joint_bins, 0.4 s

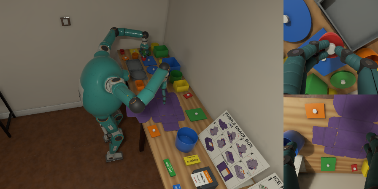R joints 105 109 -66 120 120 -106 -50, 300 -378 302, 0 0 -100, 0 100 0, 126, tips 0 -75 146, 12 74 147, -12 74 147. L joints 80 81 -68 90 97 -87 -17, 488 392 118, 1 -1 -100, -71 70 -1, 10, tips 0 16 144, 12 -10 146, -12 -12 146. Torso joints 477. Base. Camera -211 -1232 1241, 29 66 -69, 93 -35 5

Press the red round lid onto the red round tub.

128 130 128 128 128 129 126 255 128 128 128 128 128 128 128 128 128 129 128 128 130 128 128 130 0 128 128 128 128 128 128 128 128 128 128 152 172 155
